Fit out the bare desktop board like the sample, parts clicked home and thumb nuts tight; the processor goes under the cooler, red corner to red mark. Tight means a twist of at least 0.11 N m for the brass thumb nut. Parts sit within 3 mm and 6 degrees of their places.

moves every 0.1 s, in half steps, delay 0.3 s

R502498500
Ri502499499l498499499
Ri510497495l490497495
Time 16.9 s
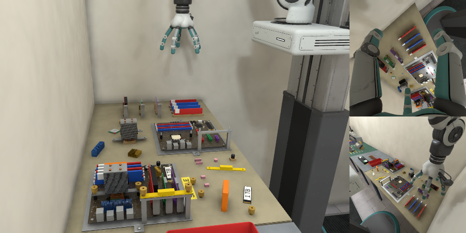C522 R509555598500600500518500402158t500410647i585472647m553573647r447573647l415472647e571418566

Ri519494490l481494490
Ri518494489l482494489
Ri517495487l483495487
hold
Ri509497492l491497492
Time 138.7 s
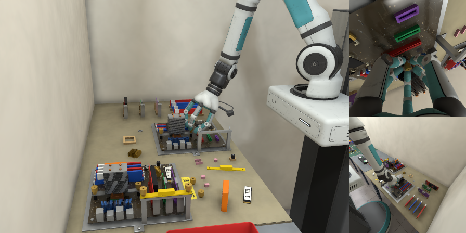C522 R519617518452585477430447452024t500479647i520494647m512517646r488514646l480493647e577468513

R500500500502500500500t500506500i495502500m496495500l505502500
Rt500501499i495502500m498497499l505502500
R500500498500500500500i495502500m499499499r500502500l501500500
Rt500506497i496501497m496494496r504497498l506501497
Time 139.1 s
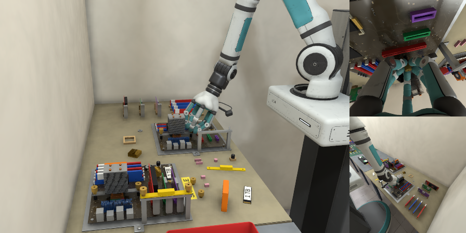C522 R519617518452585477434448446016t500486648i515495647m510513648r488514647l485496647e577468513

Rt500509496i492503494m493490494r507493496l510503494
Rt500511495i488504492m491487492r509490493l515504491
hold
Rm491488492
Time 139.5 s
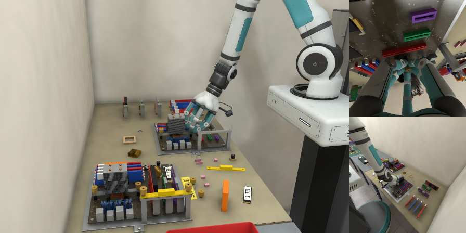C522 R519617518452585477434448446015t500487647i513496647m509512647r488513646l486496647e577469513

Rr508491494l513504492
hold
R500498500494512496500
R500498500473546487500
R500498498457576480500
R500498498451586478500m489489492
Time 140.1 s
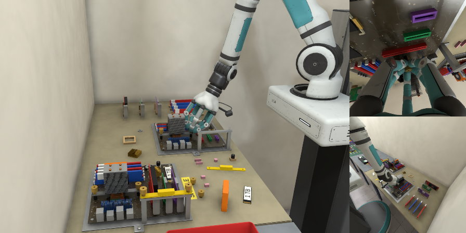C522 R519618518452585477433448447014t500487647i513496646m509512647r489513646l486496647e577468513

R500498498449588478500
R500498500449590476500m487490491r504491495l513500494
R500498500449590476500
R500498500449588476500i489507493m485489490r503492496l512498494
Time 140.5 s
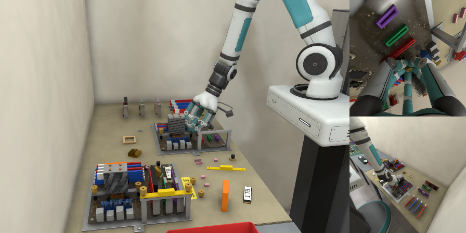C522 R519618518452585477412453508014t500487647i513495647m511512648r491513645l487498646e577469513

R500498500449588478500
R500500500449588478500t500506497i492508494m487492492r499496499l509496496
R500500500449588476500r499497500l509497497
R500498500449590476500i491509493r499498500l509497497
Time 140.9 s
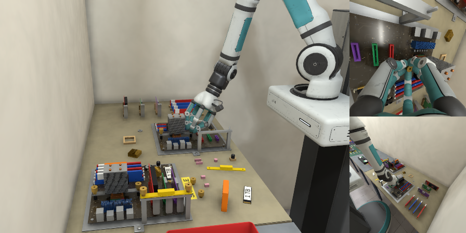C522 R519617518453585477436485575012t500488647i513493647m511512648r493511644l487498645e577468513

R500498500449590476500m490492493r499499501l508498497
R500500500449588476500
R502500500449588478500t501509495i489509492m492492495r501501501l508500496
R502500500449590478500m493492495r503501500
